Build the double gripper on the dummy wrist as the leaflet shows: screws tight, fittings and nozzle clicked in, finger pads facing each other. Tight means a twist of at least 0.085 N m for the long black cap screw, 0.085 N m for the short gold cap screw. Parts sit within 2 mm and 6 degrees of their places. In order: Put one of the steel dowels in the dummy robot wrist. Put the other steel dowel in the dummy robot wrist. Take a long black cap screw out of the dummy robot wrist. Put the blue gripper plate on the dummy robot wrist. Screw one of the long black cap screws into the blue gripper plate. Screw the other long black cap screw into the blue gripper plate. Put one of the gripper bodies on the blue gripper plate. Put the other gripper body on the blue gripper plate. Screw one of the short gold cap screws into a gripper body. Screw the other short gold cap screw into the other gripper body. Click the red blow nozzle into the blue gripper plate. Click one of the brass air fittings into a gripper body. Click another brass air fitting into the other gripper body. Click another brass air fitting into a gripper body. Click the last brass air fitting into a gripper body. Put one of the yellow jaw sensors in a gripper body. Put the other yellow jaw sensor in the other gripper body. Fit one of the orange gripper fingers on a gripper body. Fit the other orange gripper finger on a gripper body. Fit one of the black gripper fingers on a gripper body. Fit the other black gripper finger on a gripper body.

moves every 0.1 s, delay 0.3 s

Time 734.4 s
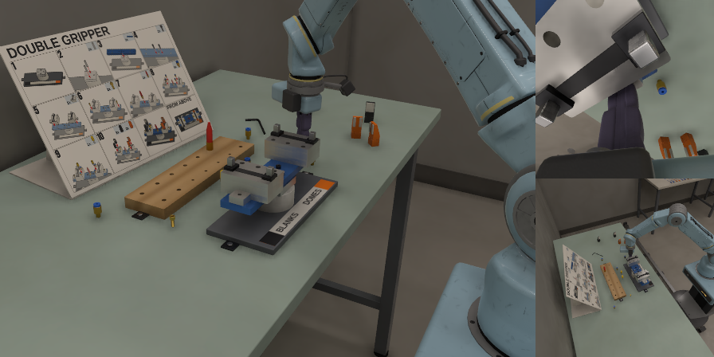C527 R520613518500600500440500580000e544513458

hold
hold
hold
hold
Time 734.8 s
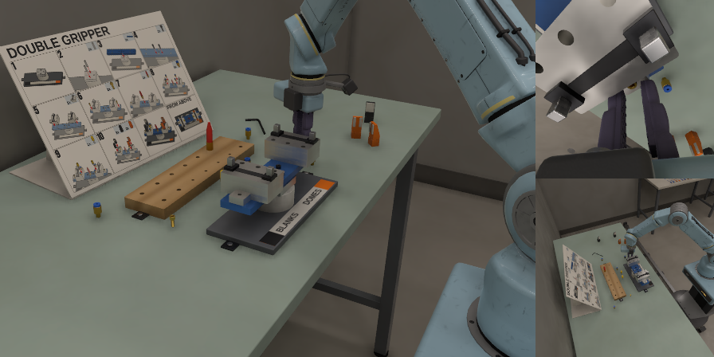C527 R521612517500600500441500580014e545511457

R500499499
R501496499
R501485499
R498474498500502500500
R488468490500508500500e494486481
R478469482500514500506
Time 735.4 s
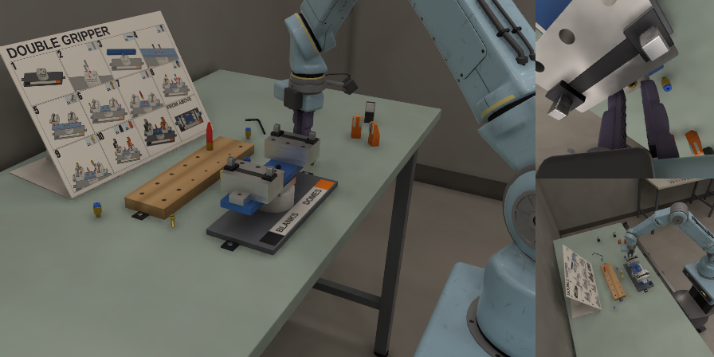C527 R521611517500600500441500580014e546509456

R468480474499520500500
R463493470499524500500
R460501468500525499500
R458502467500526499500
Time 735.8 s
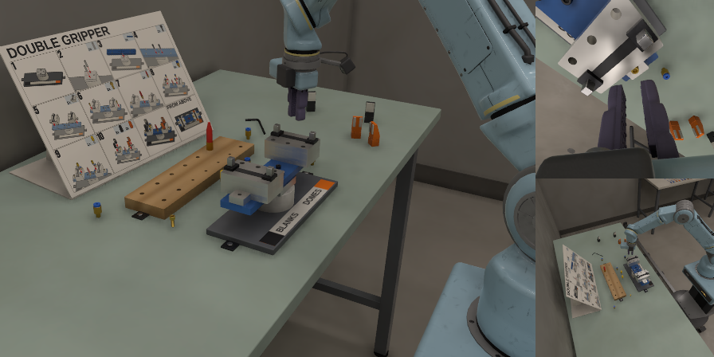C527 R514598511500600501454499589017e542503447

R459502468500526500500
R459503468500527500500
R460503467500526500500
R460502467500526500500e473508473
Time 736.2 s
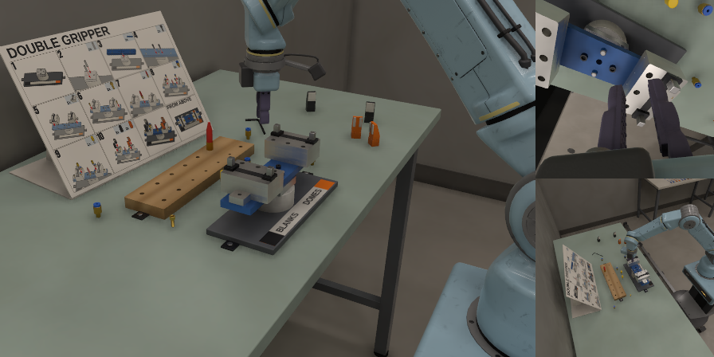C527 R496597497500600500491500600020e530504436

R461502468500526500500e473510472
R460505468500526500500
R463516471499524500500
R469531476499520500500
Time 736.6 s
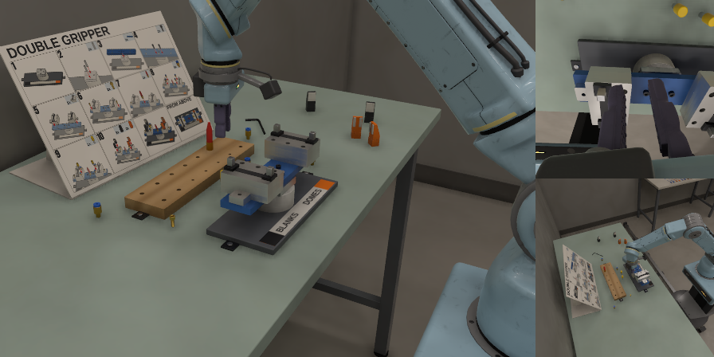C527 R479598483500600500531500595020e519507424

R480546484500513500500
R490553492500506500500
R497546498500502500500
R500533500
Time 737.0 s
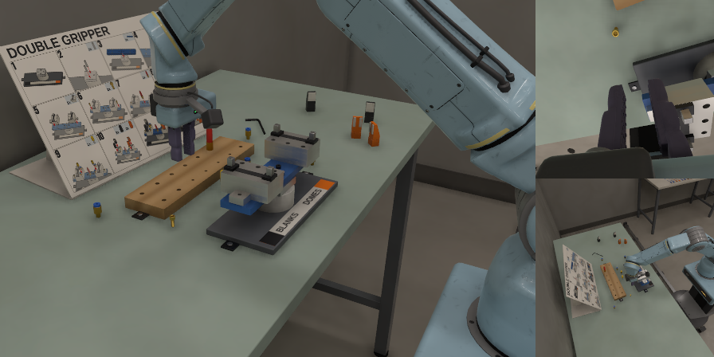C527 R464608471500600500560500580020e508517418

R501518499
hold
hold
hold
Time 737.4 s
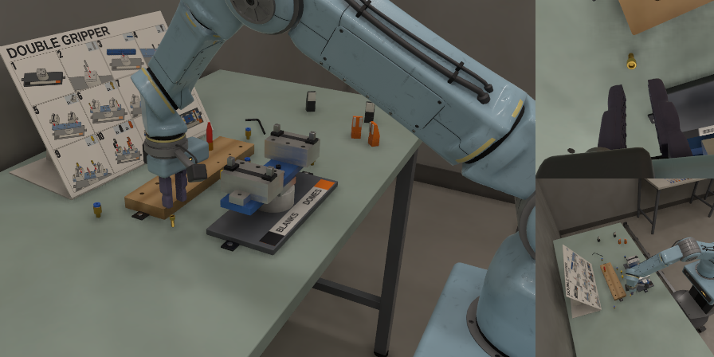C527 R463626470501600500563500578020e503525420

R498505503
R496509506
R497512505
R499511503
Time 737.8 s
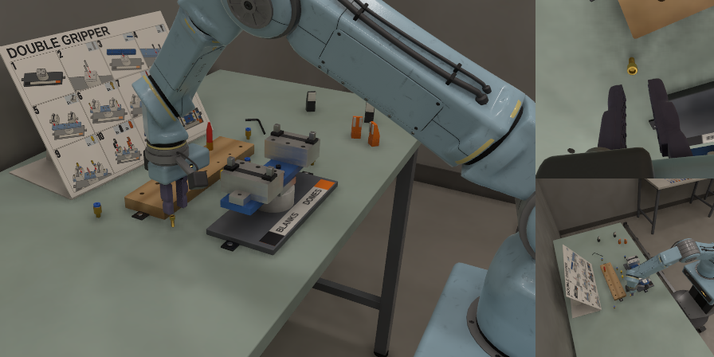C527 R462626470500600500563500578020e503525420

R501507501
hold
hold
R500500500500500500480
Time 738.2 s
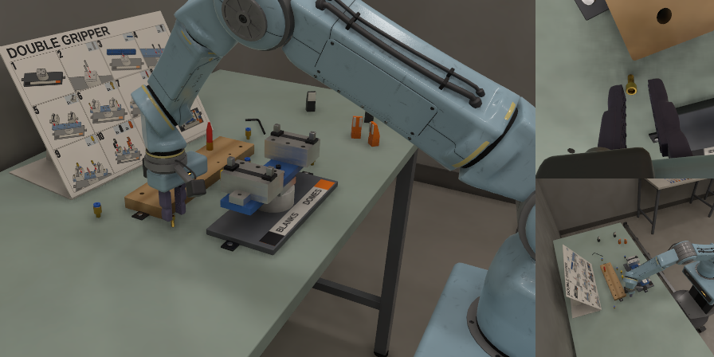C527 R462631472500600500563500578020e501529423

hold
hold
hold
hold
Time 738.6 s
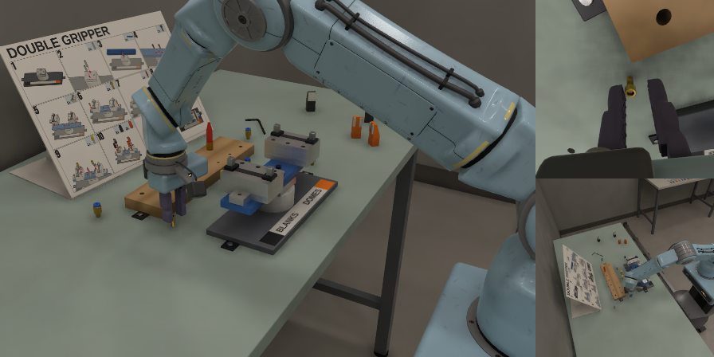C527 R462632472500600500563500578011e501529423

hold
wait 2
R500488500
R500475500e505486492
R502460500500502500500e509478488
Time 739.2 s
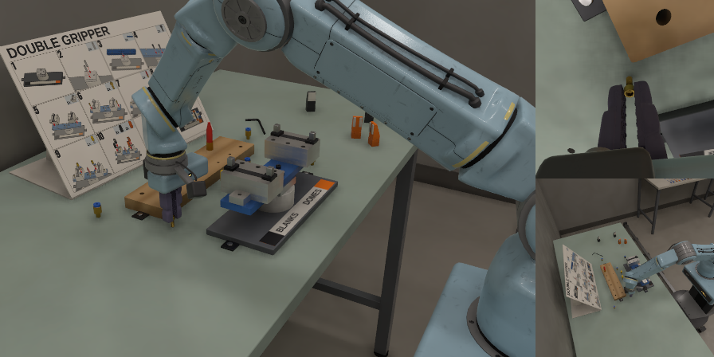C527 R462632472500600500563500578008e501529423

R504453499500506500500
R512457497500517500500
R520470495500528500500
R524483494500534500500
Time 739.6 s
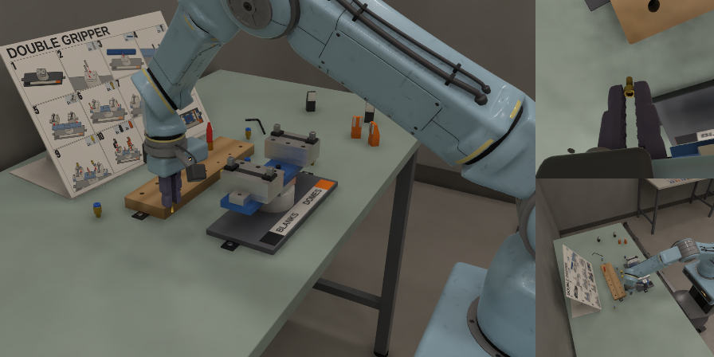C527 R462619472500600500565500576008e505520419

R526491494500536500500
R527495495500537500500
R527495495499536499500
R527496494499536499500e501495483
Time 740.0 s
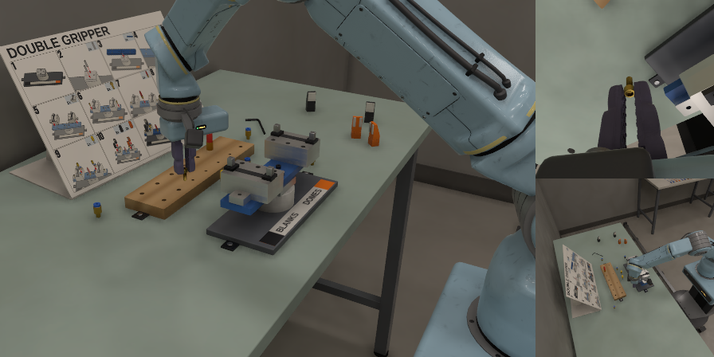C527 R471607469500600500591500541008e509512411

R526496494500536500500e500496482
R523497495500532500500e500497485
R520499496500526500500
R512509497500517500500
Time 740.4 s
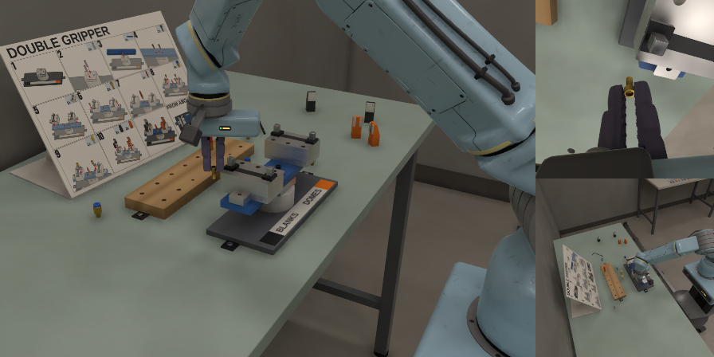C527 R482605467500600500600500493008e510509406

R506516499500508500500
R502513500
hold
hold
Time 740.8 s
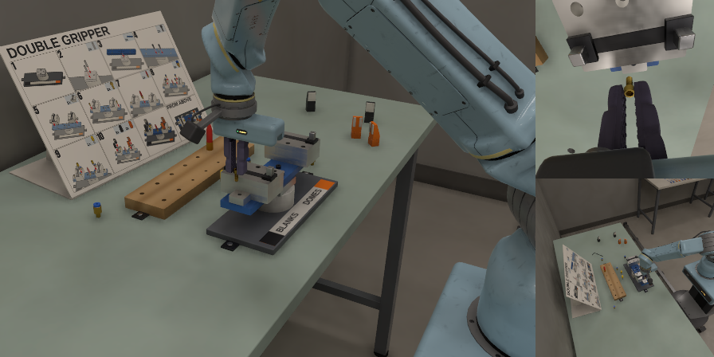C527 R490607465500600500589501454008e509510401

hold
R501501500
R502502500
R501503500
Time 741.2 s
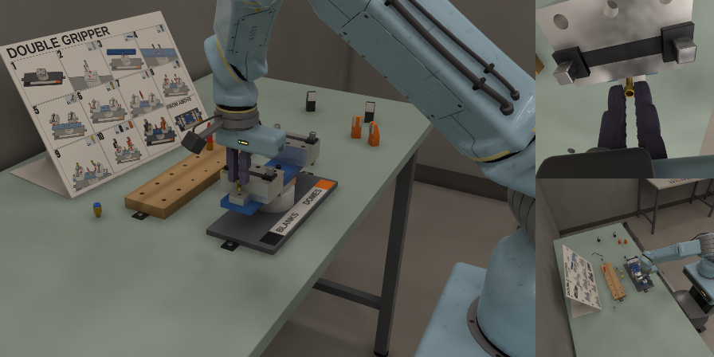C527 R491609465500600500589500453008e509510401

hold
R500504500
R500508500
R500510500
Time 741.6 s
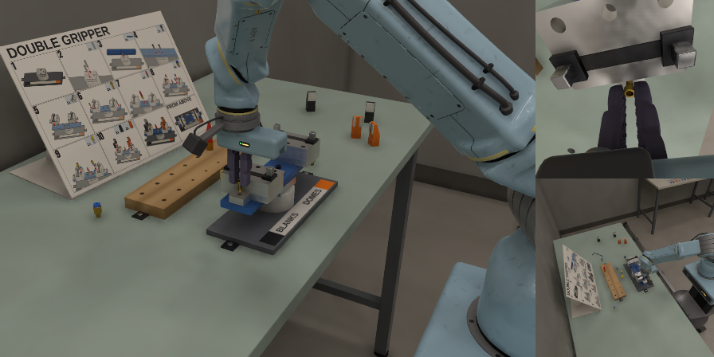C527 R491610465500600500589500454008e508510402

R500509500
R500506500
hold
hold
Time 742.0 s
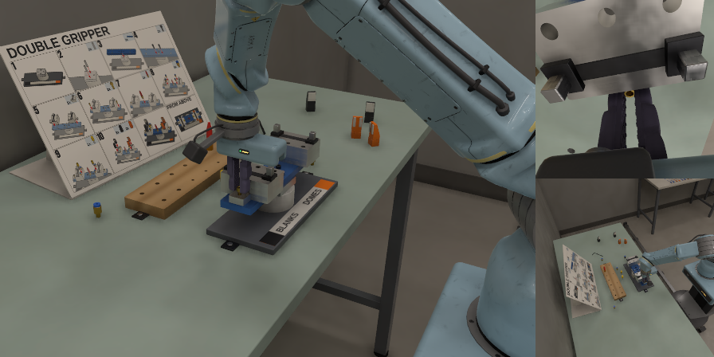C527 R491614465500600500589500454008e507512403

R500502501500514499500
R500501501500526500514
R500501501500519500504
R500501501500505500500
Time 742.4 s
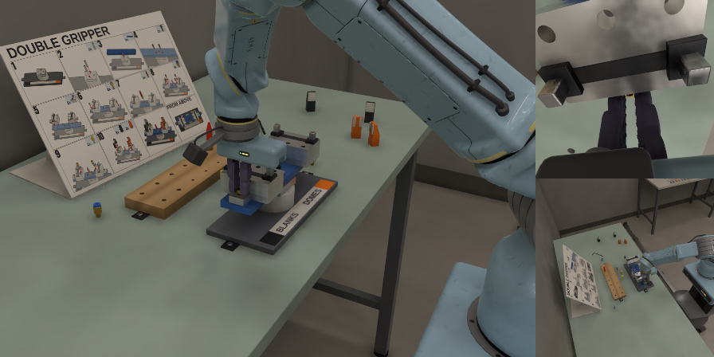C527 R491614465500600500585500447008e506513402

R497501500500488500500
R494502498500476500500
R495501495500481500500
R497500492
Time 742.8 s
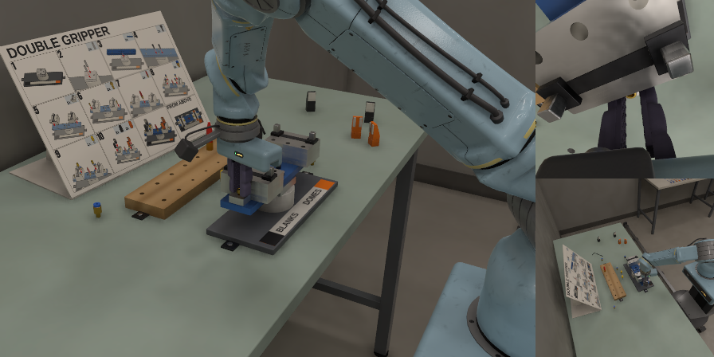C527 R490614465500600500579500439012e505515402

R502500495
R508500503
R509500509
R507500510
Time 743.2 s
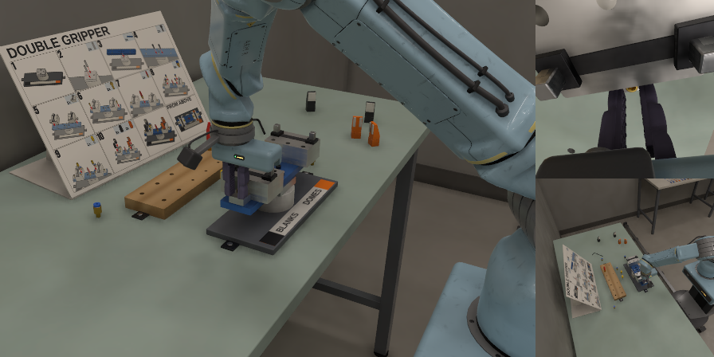C527 R490614463500600500589500453012e507513402

R501500504
R494500497
R492500492e496504490
R495500491
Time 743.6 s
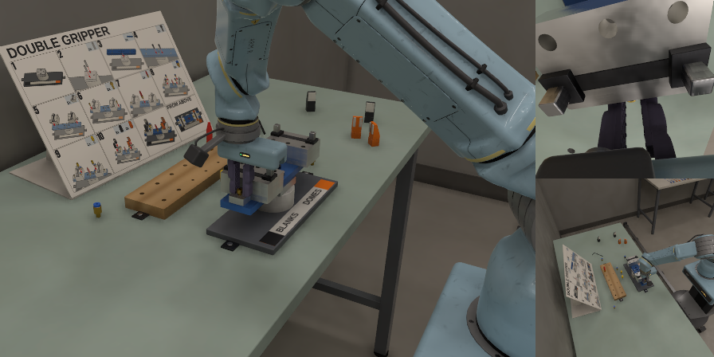C527 R491614466500600500588500453012e507513404

R502500496
R509500503
R509500509
R507500510
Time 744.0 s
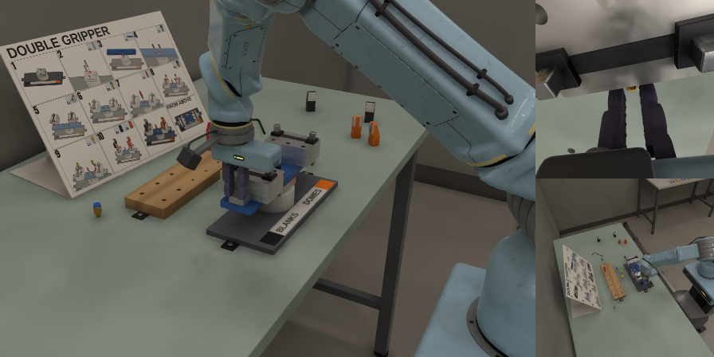C527 R490614463500600500588500453012e506513401

R501500504
R494500497
R491500492
R495500491
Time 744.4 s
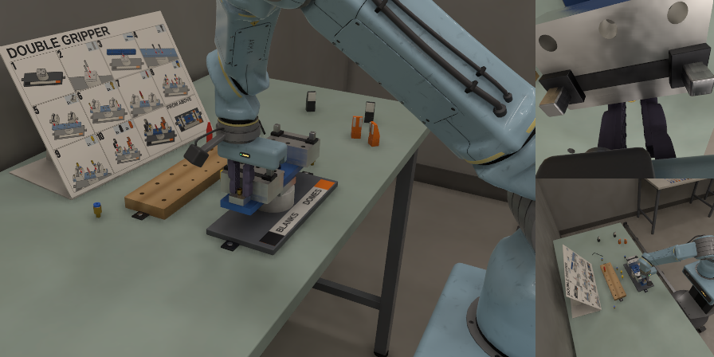C527 R491614466500600500588500453012e507513404

R503500496
R509500503
R509500509
R507500510
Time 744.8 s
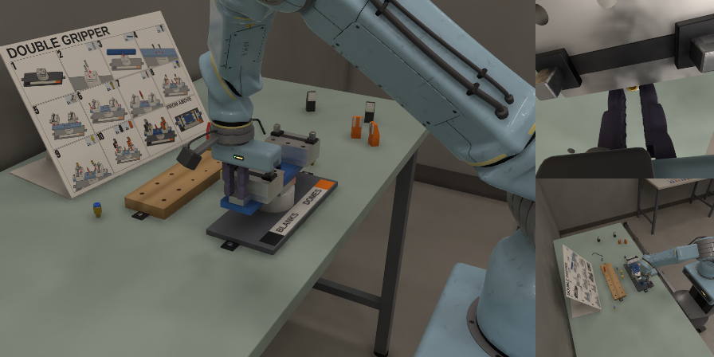C527 R490614463500600500588500453012e506513401

R501500504
R494500497
R491500492
R495500491
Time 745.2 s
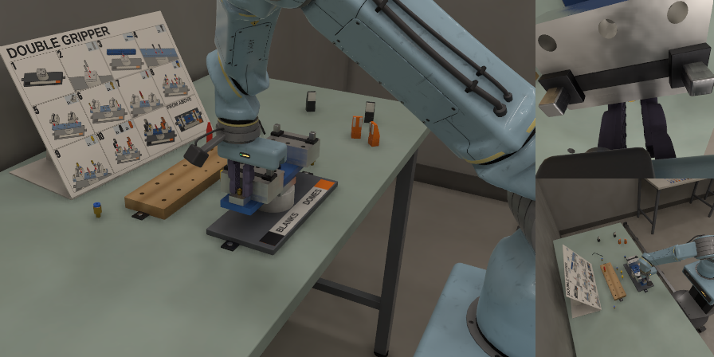C527 R491615466500600500588500453012e507513404

R503500496
R509500503
R509500509
R507500510
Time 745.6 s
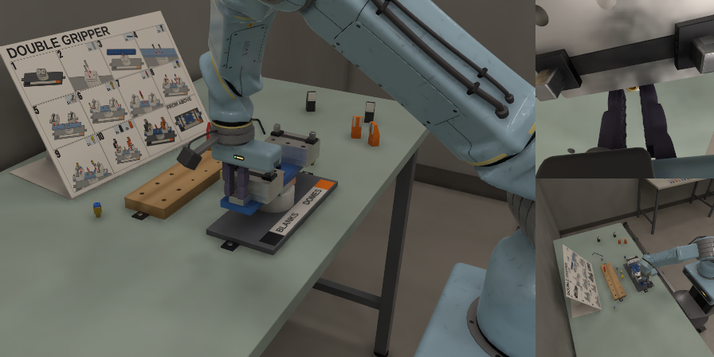C527 R490615463500600500588500453012e507513402

R501499504
R494499497
R492500492
R495501491
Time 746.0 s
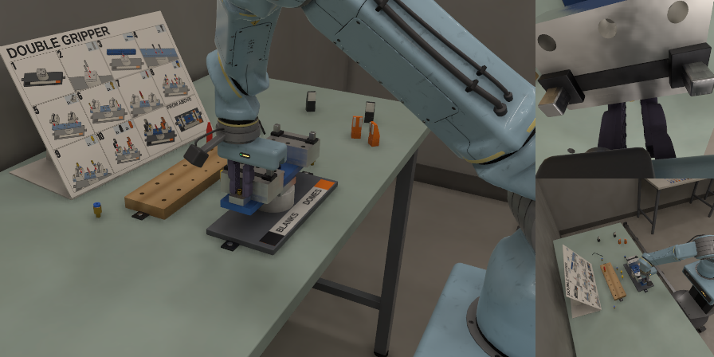C527 R491614466500600500588500453012e507513404

R502500496
R509500503
R510500509
R508500510
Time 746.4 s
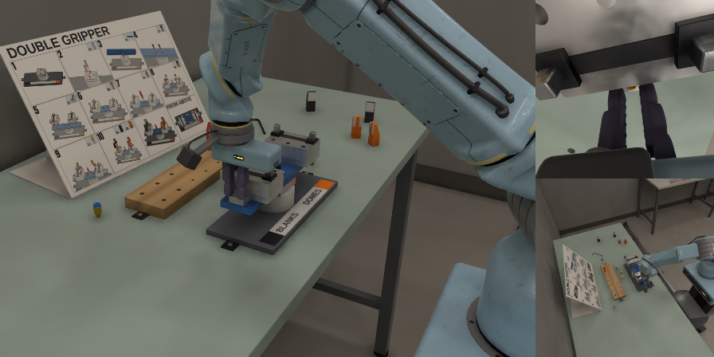C527 R489614463500600500588500453012e507513402

R501500505
R494500498
R492500492
R496500491
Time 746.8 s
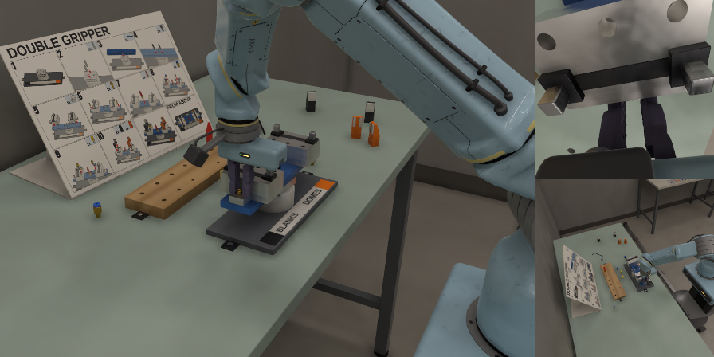C527 R491615466500600500588500453012e507513404

R502500496e499500495
R508500503
R509500508
R508500510
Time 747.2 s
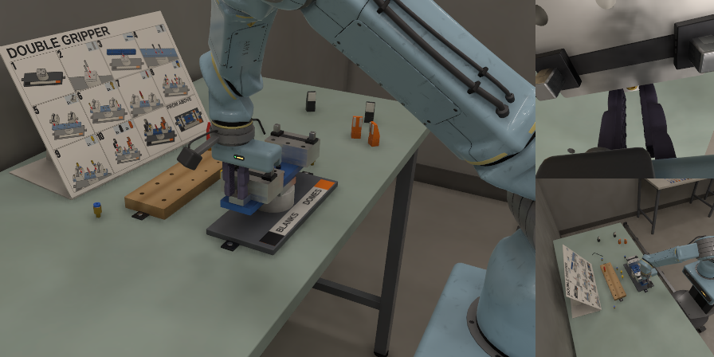C527 R490614463500600500588500453012e506513402

R501500505
R494500498
R492500492
R495500491
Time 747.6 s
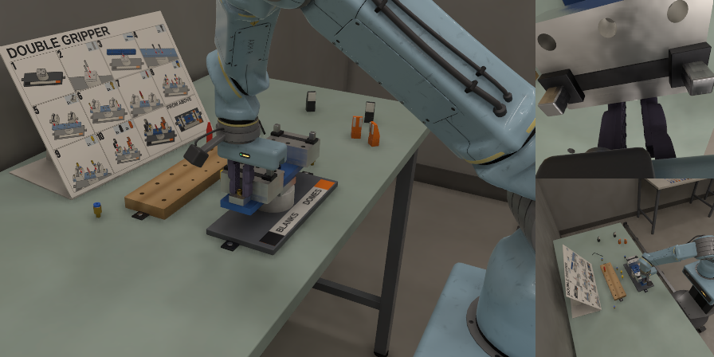C527 R491615466500600500588500453012e507513404

R502499496
R508500502
R506500505
R501500504
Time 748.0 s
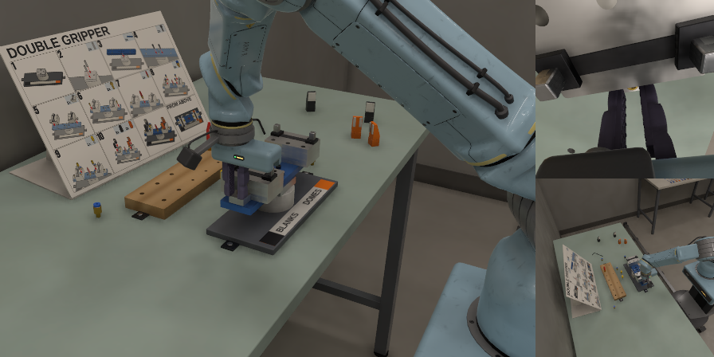C527 R489614463500600500588500453012e506513401

hold
hold
hold
R498500501
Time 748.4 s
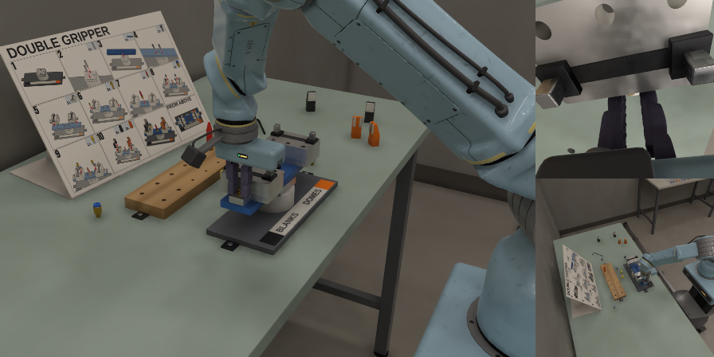C527 R490614465500600500588500453012e507513403

R496500501
R496500497
R497500493
R502500496
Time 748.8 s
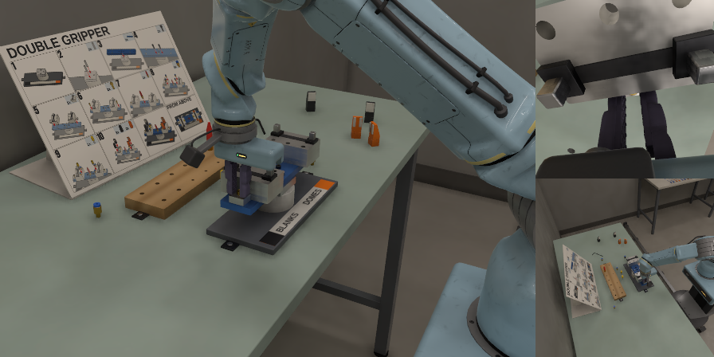C527 R490614465500600500588500453013e506514403

R508500502
R509500508
R507500509
R501500504
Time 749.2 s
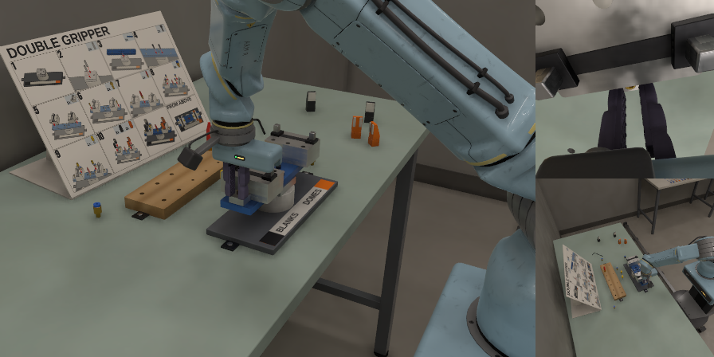C527 R490614464500600500588500453012e507513402

R494500498
R492500492
R495500491
R502500496
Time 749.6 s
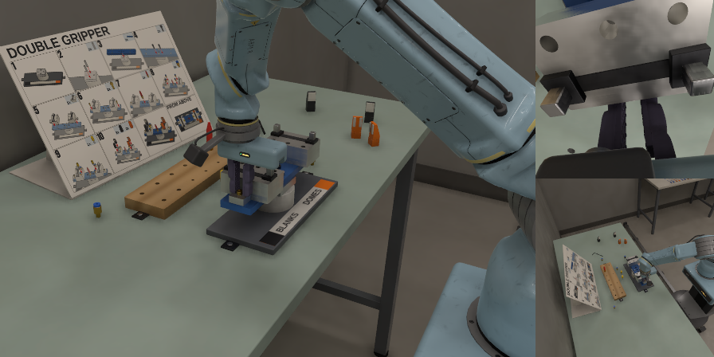C527 R491614466500600500588500453012e507513404

R509500503
R509500508
R507500509
R501500505
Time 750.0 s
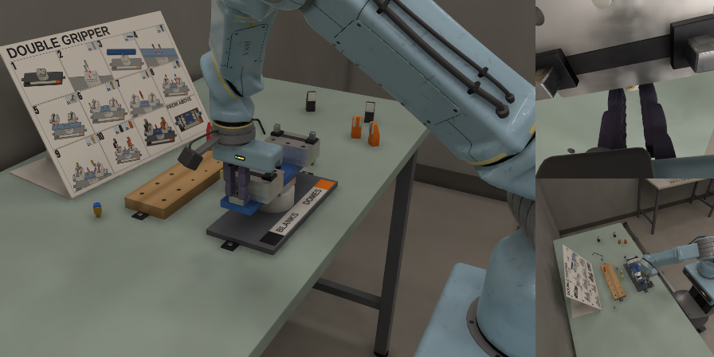C527 R490614463500600500588500453012e507513402

R494500498
R492500492
R495500491
R503500496
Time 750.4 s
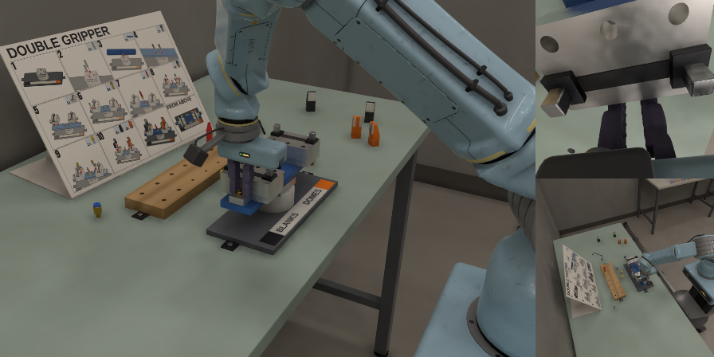C527 R490614466500600500588500453012e507513404

R509500503
R509500508
R507500510
R501499505
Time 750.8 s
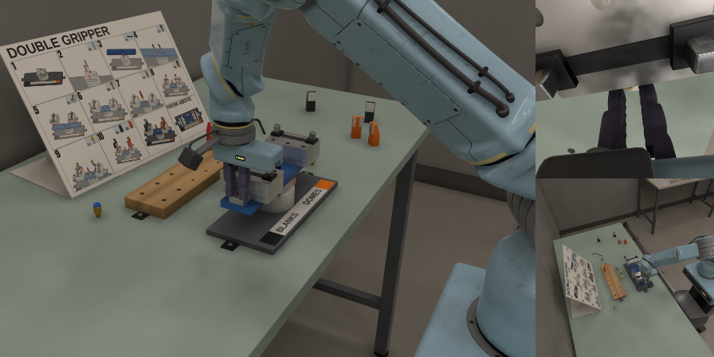C527 R490615464499600500589500453012e507512402

R494499498e495505494
R492500492
R495501490
R502500496
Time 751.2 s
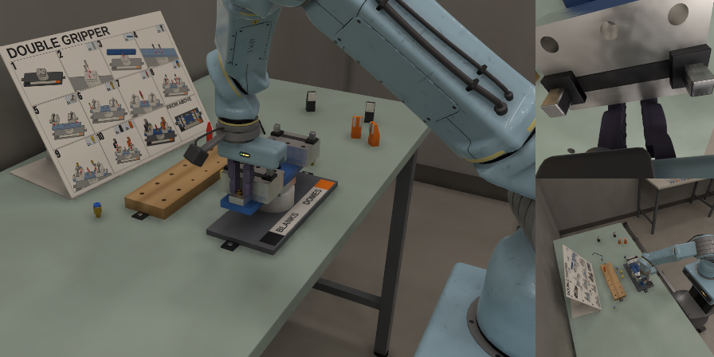C527 R490614466500600500588500453012e507513403

R509500503
R510500509
R507500510
R501500506
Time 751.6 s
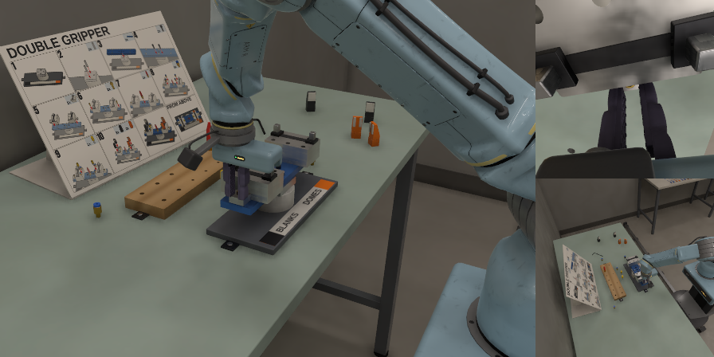C527 R490614464500600500588500453012e507513402

R494500498
R492500491
R496500491
R502500497
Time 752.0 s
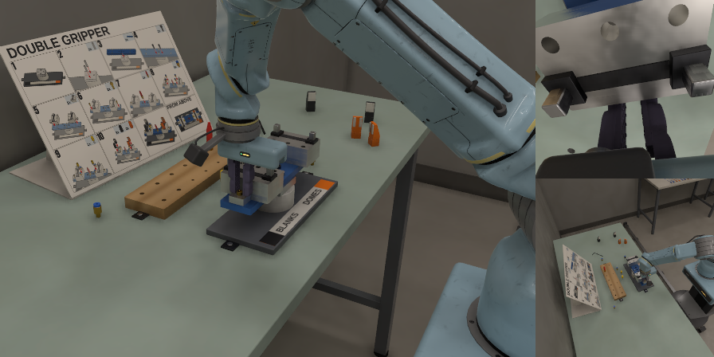C527 R490614466500600500588500453013e506514403

R508500503
R505500505
R501499504
R500496503
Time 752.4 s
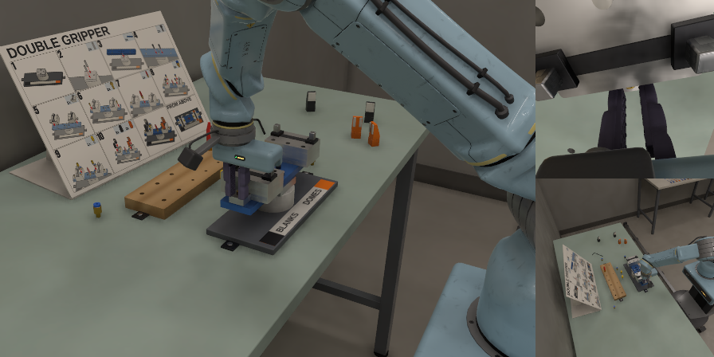C527 R490614464500600500588500453012e507513402

R501493501500496500500
R503495499500475500500
R505499498500457500487
R504500499500468500500
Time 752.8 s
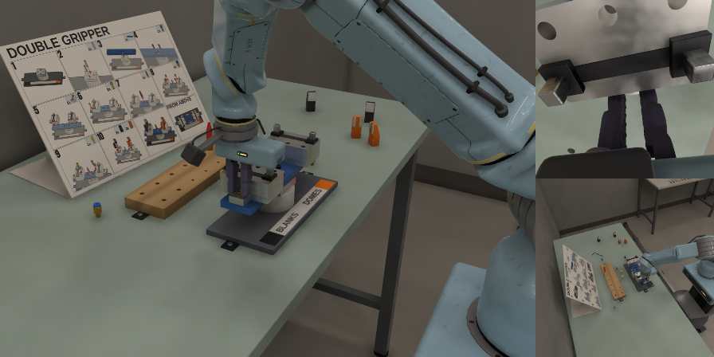C527 R490613465500600500589500454012e507513403

R501501499500488500500
R499503500
R500504500500501500500
R500506500500506500500
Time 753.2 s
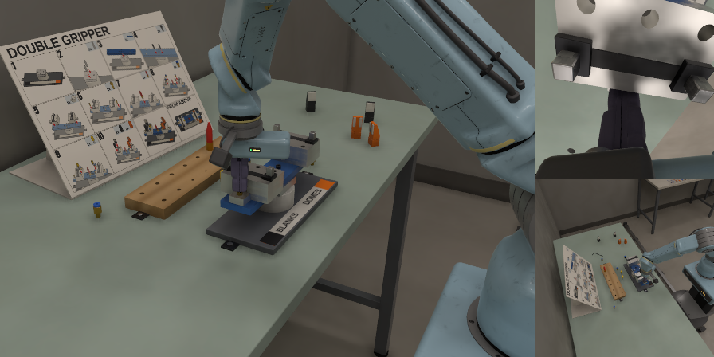C527 R492613464500600500600500497000e512508407

R500510500500511500500
R500513500500518499500
R500516500499524499500e484517493
R500518500499527499500
